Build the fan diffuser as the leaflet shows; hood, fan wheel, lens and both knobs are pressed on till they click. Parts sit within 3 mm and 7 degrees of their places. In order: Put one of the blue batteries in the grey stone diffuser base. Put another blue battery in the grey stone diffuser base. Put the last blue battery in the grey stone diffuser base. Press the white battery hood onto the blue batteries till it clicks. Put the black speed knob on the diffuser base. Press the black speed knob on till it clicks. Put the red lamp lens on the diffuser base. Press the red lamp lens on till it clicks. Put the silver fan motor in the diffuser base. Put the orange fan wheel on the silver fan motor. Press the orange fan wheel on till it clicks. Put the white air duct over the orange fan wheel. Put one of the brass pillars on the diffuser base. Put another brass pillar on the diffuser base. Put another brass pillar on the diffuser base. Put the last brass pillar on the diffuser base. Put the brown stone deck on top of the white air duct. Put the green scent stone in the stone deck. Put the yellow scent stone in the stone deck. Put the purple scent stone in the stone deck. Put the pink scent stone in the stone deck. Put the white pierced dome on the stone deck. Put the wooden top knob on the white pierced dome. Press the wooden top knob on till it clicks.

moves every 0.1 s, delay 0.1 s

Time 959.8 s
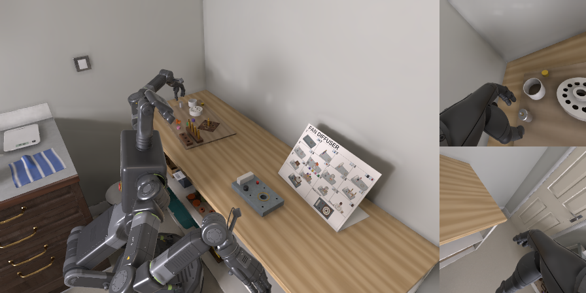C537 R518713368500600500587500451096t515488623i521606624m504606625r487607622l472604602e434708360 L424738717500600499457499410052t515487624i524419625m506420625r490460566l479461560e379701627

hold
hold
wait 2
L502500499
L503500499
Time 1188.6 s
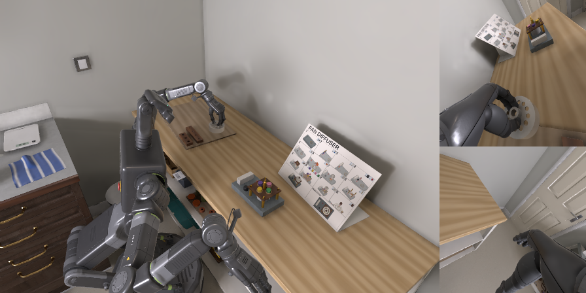C537 R518714367500600500587500451096t515488623i521606624m504606625r487607622l472604602e434708360 L492725609499600500415499552017t515470624i523437625m506438625r490457556l478458551e398699630

L526491442499512500500
L526490442499512500500
L525491443499512500500
L525491443500512499500
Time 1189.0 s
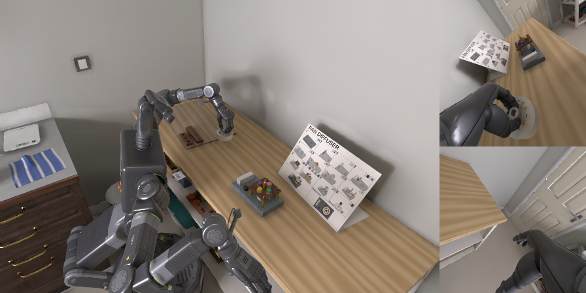C537 R518714367500600500587500451096t515488623i521606624m504606625r487607622l472604602e433707360 L504721584499600500425499566017t514470624i523437625m506438625r490457556l478458551e417698629

L525491443500511499500e550492483
L525490443500512499500e551490478
L525490443499512500500e550491474
L525490443499512500500e550493469
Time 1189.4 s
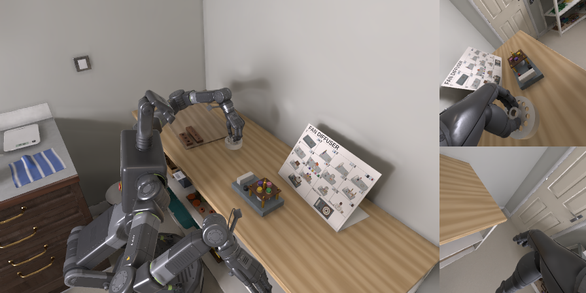C537 R519714367500600500587500451096t515488623i521606624m504606625r487607622l472604602e433708360 L515717560500600500438499578017t514470624i523437625m506438625r490457556l478458551e439695622

L524492443500511500500e546492466
L524490444500511499500e544490461
L524490444500512499500e542491457
L524491444499512499500e540492452
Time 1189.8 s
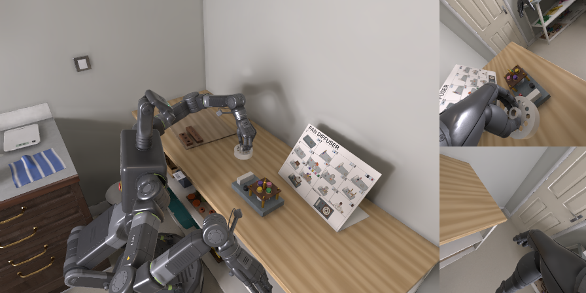C537 R519714367500600500587500451096t515488623i521606624m504606625r487607622l472604602e433707360 L526714535499600500452499588017t514470624i523437625m506438625r490457556l478458551e459691608

L524491443499512499500e537492447
L524489443499512499500e533491442
L524490444500511499500e529492437
L523490446500511499500e523490433
